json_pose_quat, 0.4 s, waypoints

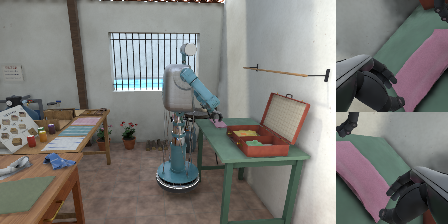R 364 -98 68, 14 2 -99, 97 18 14, 30, tips 15 24 124, 21 69 125, 4 69 125. L 374 107 68, 14 -1 -99, -98 16 -14, 30, tips 15 -24 124, 21 -69 125, 4 -70 125. Base. Camera -248 -1891 682, 7 96 -27, 100 -7 0
{"right": {"position": [0.364, -0.098, 0.068], "rotation": [0.049, 0.640, 0.765, 0.051], "gripper": 0.030, "thumb": [0.015, 0.024, 0.124], "index": [0.021, 0.069, 0.125], "middle": [0.004, 0.069, 0.125]}, "left": {"position": [0.374, 0.107, 0.068], "rotation": [0.051, -0.647, 0.760, -0.049], "gripper": 0.030, "thumb": [0.015, -0.024, 0.124], "index": [0.021, -0.069, 0.125], "middle": [0.004, -0.070, 0.125]}, "base": [0.000, 0.000, 0.000]}

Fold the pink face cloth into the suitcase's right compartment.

{"right": {"position": [0.374, -0.093, 0.095], "rotation": [0.009, 0.438, 0.899, 0.011], "middle": [0.004, 0.070, 0.125]}, "left": {"position": [0.422, 0.103, 0.095], "rotation": [0.011, -0.446, 0.895, -0.013], "middle": [0.004, -0.069, 0.125]}}
